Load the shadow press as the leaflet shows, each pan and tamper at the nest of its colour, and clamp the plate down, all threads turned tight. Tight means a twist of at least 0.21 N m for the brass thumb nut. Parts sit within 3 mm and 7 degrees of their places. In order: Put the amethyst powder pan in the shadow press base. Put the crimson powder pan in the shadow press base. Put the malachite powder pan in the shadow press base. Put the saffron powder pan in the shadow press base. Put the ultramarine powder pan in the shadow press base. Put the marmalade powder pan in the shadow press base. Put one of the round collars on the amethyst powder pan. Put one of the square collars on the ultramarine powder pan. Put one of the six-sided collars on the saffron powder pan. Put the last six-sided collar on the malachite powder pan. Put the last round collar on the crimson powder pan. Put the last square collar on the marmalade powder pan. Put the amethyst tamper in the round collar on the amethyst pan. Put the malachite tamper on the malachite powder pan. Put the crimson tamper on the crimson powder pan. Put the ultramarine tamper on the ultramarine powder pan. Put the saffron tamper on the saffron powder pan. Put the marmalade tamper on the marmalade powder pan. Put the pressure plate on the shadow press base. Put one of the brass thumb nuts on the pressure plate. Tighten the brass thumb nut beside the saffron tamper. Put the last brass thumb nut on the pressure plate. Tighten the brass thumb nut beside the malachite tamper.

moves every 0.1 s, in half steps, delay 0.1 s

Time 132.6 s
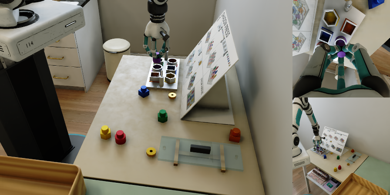C539 R509634490500600500420500559020t500484646i516496646m511516647r489514646l484494646e452490470

R496512498
R496502498
hold
hold
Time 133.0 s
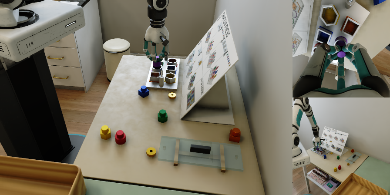C539 R509637490500600501420500559020t500484646i516496646m511516647r489514646l484494646e453491470

hold
R499500497
R501504498498500504500
R500506500497500505500
R500508500
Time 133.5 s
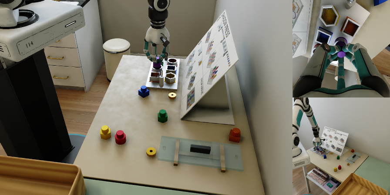C539 R510638490498600499420499559020t500484646i516496646m511516647r489514646l484494646e454493470

R498506499
R498506499
R498506499
R498506499
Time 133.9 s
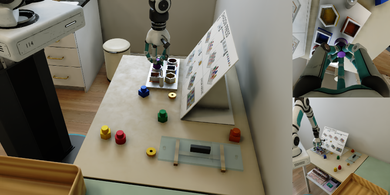C539 R510640490498600499420499559020t500484646i516496646m511516647r489514646l484494646e455494471

R497506501m489481487r510487491l516504491
R497506501
R496506498
R496506498
